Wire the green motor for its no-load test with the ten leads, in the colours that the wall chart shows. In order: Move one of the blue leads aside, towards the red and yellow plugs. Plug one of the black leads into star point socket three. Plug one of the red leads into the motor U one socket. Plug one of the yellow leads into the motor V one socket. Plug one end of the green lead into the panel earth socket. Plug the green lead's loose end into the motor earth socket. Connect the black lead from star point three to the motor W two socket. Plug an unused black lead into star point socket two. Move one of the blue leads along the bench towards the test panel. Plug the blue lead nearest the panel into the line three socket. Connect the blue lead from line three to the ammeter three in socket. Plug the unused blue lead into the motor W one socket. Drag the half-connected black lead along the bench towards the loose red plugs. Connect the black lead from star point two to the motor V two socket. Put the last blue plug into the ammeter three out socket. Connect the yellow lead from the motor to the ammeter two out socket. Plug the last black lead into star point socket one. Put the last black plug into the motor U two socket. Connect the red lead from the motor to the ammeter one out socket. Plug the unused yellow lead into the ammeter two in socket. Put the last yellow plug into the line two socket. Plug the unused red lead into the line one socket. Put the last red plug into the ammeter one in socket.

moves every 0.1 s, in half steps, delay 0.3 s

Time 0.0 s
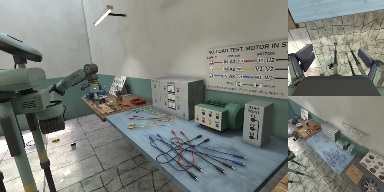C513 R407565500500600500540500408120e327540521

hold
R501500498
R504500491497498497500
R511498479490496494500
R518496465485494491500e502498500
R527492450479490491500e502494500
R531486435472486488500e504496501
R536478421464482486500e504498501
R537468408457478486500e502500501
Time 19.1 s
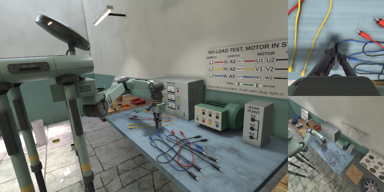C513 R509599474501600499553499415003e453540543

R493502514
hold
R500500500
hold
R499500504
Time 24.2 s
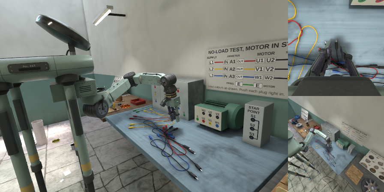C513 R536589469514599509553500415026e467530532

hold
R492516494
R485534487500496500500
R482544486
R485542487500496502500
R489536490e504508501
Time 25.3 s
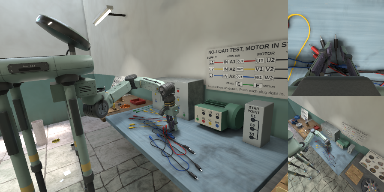C513 R532601466514599509555500417026e469535533

hold
hold
hold
hold
hold
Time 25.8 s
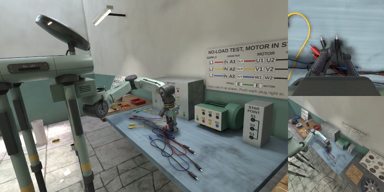C513 R531602467513599510556501417019e469536533

hold
hold
hold
hold
R504488493
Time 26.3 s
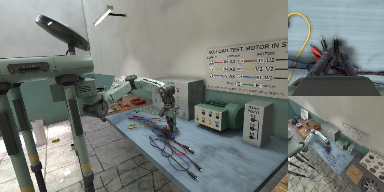C513 R531603467513599510556501417011e469536533

R506466490
R510446489
R516436482e511466479
R528440472500502500500
R538450464500504500500
R540462461500504500500
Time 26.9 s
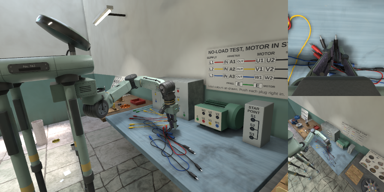C513 R533596465514599509556500417011e470533532

R538468464500504500500
R530476470
R520486481
R510492491500502498500
Re499492496
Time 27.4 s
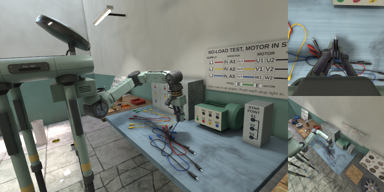C513 R542583456513599508553500415011e478528522

hold
hold
hold
hold
hold
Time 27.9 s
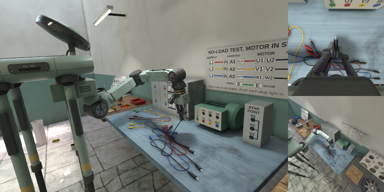C513 R545581453514599508552500415011e480527519

R497486495
R491468488e507502494
R487452481e512506491
R484444477e510492483
R483438473e505474478
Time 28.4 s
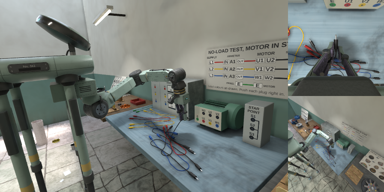C513 R545581453514599508552500415011e480526519

R481436474
R484442477
R487454482
R490468486
R493478489
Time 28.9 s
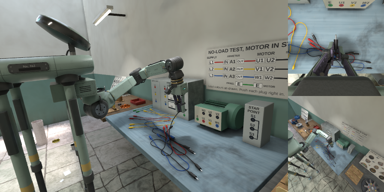C513 R540564447514599508552499415011e482523515

R497488495
hold
hold
hold
B499499500
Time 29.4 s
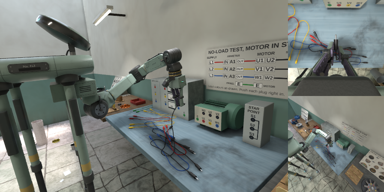C513 R538556443514599508552499415011e482519512

B500495500
B500488500
B501482500
B501476500
B502471500
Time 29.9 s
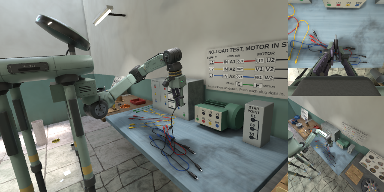C513 R538556442514599508552499415011e482519511

B502467500
B502464500
B501462500
B501460500
B502459500
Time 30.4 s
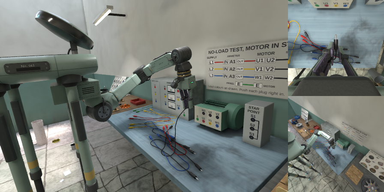C513 R547556430514599508552499415011e490519500

B502459500
B502460500
R500500500 B502463500
B502466500
B502470500
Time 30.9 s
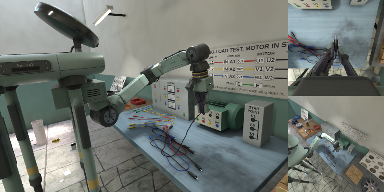C513 R559556411514599508552500415011e502519482

B501475500
B501480500
B500485500
B500491500
hold
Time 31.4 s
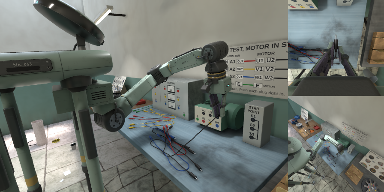C513 R568556397514599508552500415011e512519467

hold
hold
hold
hold
hold
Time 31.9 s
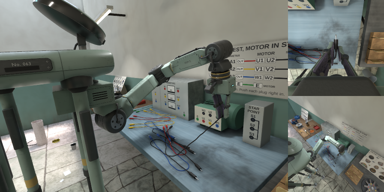C513 R570556395514599508552499415011e514519463

R514516505
R531536511
R551560516
R564574519
R574584523500502498500e526544496
